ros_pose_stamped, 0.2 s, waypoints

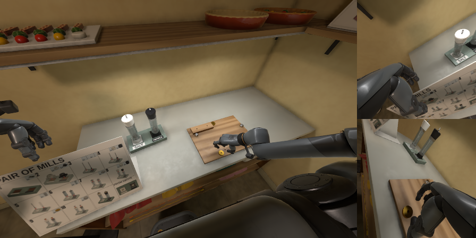R 389 -370 48, 1 -1 -100, 75 66 0, 26, tips 18 17 108, 27 75 109, 6 44 75, -13 40 67. L 433 356 337, -34 -9 -94, -90 -26 35, 59, tips 17 -9 124, 27 -85 125, 6 -85 125, -16 -85 121. Base. Head -16 47. Camera 127 -22 683, 66 -19 -73, -28 -96 0
right_pose: {position: {x: 0.3894, y: -0.3701, z: 0.0483}, orientation: {x: 0.415, y: 0.910, z: -0.003, w: 0.008}}
right_gripper: {position: 0.0258}
right_thumb: {thumb_x: 0.0176, thumb_y: 0.0172, thumb_z: 0.1077}
right_index: {index_x: 0.0266, index_y: 0.0752, index_z: 0.1089}
right_middle: {middle_x: 0.0056, middle_y: 0.0439, middle_z: 0.0754}
right_ring: {ring_x: -0.0131, ring_y: 0.0402, ring_z: 0.0671}
left_pose: {position: {x: 0.4333, y: 0.3558, z: 0.3368}, orientation: {x: 0.786, y: -0.592, z: -0.111, w: 0.138}}
left_gripper: {position: 0.0594}
left_thumb: {thumb_x: 0.0166, thumb_y: -0.0088, thumb_z: 0.1239}
left_index: {index_x: 0.0270, index_y: -0.0845, index_z: 0.1248}
left_middle: {middle_x: 0.0056, middle_y: -0.0849, middle_z: 0.1247}
left_ring: {ring_x: -0.0160, ring_y: -0.0850, ring_z: 0.1207}
base: {forward: 0.0000, left: 0.0000, turn_left: 0.000}
head: {pan: -0.280, tilt: 0.820}

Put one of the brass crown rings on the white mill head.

right_pose: {position: {x: 0.3890, y: -0.3687, z: 0.0427}, orientation: {x: 0.415, y: 0.910, z: -0.003, w: 0.008}}
right_gripper: {position: 0.0263}
right_thumb: {thumb_x: 0.0175, thumb_y: 0.0172, thumb_z: 0.1076}
right_index: {index_x: 0.0264, index_y: 0.0757, index_z: 0.1095}
right_middle: {middle_x: 0.0056, middle_y: 0.0439, middle_z: 0.0755}
right_ring: {ring_x: -0.0131, ring_y: 0.0402, ring_z: 0.0672}
left_pose: {position: {x: 0.4335, y: 0.3559, z: 0.3367}, orientation: {x: 0.786, y: -0.592, z: -0.111, w: 0.138}}
left_gripper: {position: 0.0598}
left_thumb: {thumb_x: 0.0167, thumb_y: -0.0085, thumb_z: 0.1238}
left_index: {index_x: 0.0271, index_y: -0.0847, index_z: 0.1248}
left_middle: {middle_x: 0.0056, middle_y: -0.0851, middle_z: 0.1247}
left_ring: {ring_x: -0.0161, ring_y: -0.0852, ring_z: 0.1207}
base: {forward: 0.0001, left: 0.0000, turn_left: 0.000}
